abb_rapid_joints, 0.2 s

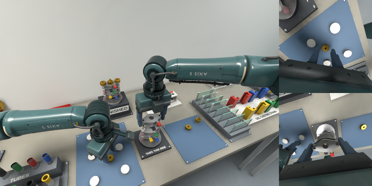R joints 98 22 -100 95 -83 82 -128, 452 -47 127, -1 1 -100, 35 -94 -1, 82. L joints 72 37 -88 118 -107 88 146, 365 108 38, 0 -1 -100, -91 41 -1, 36. Torso joints 367. Base. Head 0 37. Camera 116 0 505, 80 0 -60, -1 -100 0
T_ROB_R: MoveAbsJ [97.6,21.7,-100.0,94.9,-83.0,82.0,-128.5], vmax, fine, tool0;
T_ROB_R: g_MoveTo 82.3;
T_ROB_L: MoveAbsJ [71.8,37.5,-88.0,117.8,-107.1,88.2,146.1], vmax, fine, tool0;
T_ROB_L: g_MoveTo 35.8;
Set_torso [367.4];
Set_base [0.0,0.0,0.0];
Set_head [-0.3,37.0];

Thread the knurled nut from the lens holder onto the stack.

T_ROB_R: MoveAbsJ [97.2,21.7,-100.2,94.9,-83.3,81.7,-128.5], vmax, fine, tool0;
T_ROB_R: g_MoveTo 74.1;
Set_base [0.0,-0.2,0.0];
